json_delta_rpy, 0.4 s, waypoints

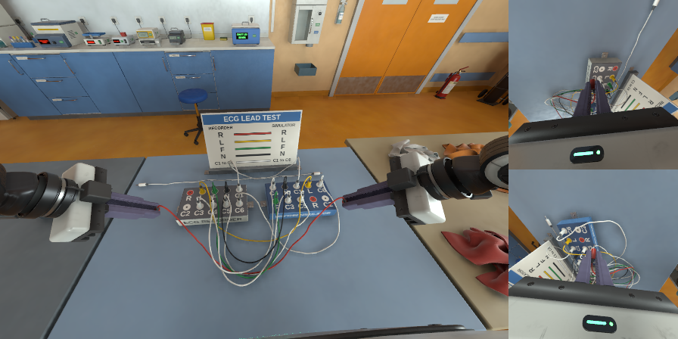R 379 -271 160, 35 37 -86, -91 36 -22, 11. L 392 233 158, 34 -39 -85, 93 29 24, 10. Base. Head -4 46. Camera 150 -6 535, 70 -5 -72, -7 -100 0

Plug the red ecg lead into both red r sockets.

{"right": {"position": {"x": 38.9, "y": 18.0, "z": 12.4}, "rotation": {"roll": 16.4, "pitch": -4.4, "yaw": -16.5}, "grip": 0.00}, "left": {"position": {"x": 62.8, "y": -18.7, "z": 2.3}, "rotation": {"roll": -17.0, "pitch": -3.1, "yaw": 18.6}, "grip": 0.00}, "base": {"forward": 0.2, "left": 0.0, "turn_left": 0.0}}
